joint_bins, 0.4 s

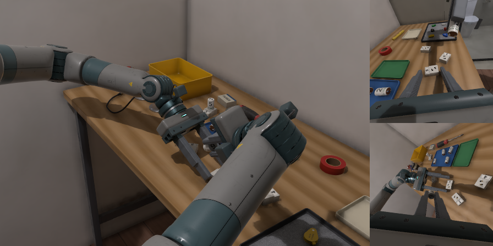R joints 70 -9 -56 58 -80 77 12, 589 306 942, -36 76 -55, 53 -32 -79, 20. L joints 6 72 -15 112 -90 37 -25, 598 392 823, 63 -53 -58, -65 -76 -1, 60. Torso joints 613. Camera 584 -402 1392, -7 87 -49, 100 8 1

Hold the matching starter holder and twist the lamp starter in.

146 132 116 142 114 136 134 0 129 126 127 127 129 129 126 68 128
